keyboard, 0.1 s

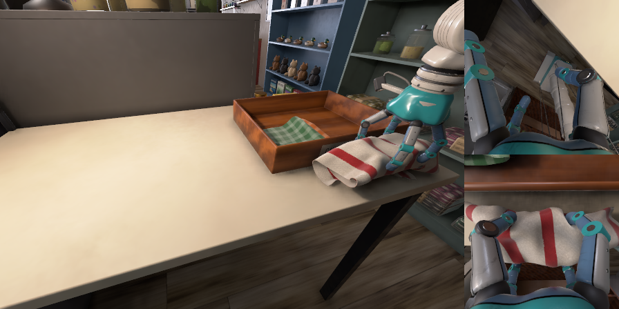R 329 212 319, -2 100 7, 88 5 -48, 96, tips 0 -55 123, 53 0 123, 0 55 123, -57 0 123. L -440 129 -67, 1 100 1, -22 -1 98, 58, tips 0 35 123, 97 0 108, 0 -36 123, -96 0 108. Base. Head -31 35. Camera 289, 0 58 81, 100 0 0

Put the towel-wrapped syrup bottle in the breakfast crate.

R> r1 w1 x15
